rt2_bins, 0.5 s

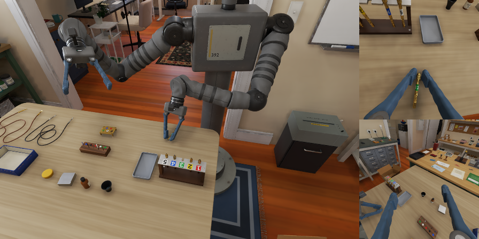R 421 -537 336, 80 36 -49, 51 -83 22, 124. L 368 -276 18, 49 -24 -84, -44 -90 0, 14. Camera 980 -221 692, -74 0 -68, 1 100 -1

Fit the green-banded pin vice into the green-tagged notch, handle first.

0 128 128 128 128 128 128 0 128 128 135 127 125 130 255
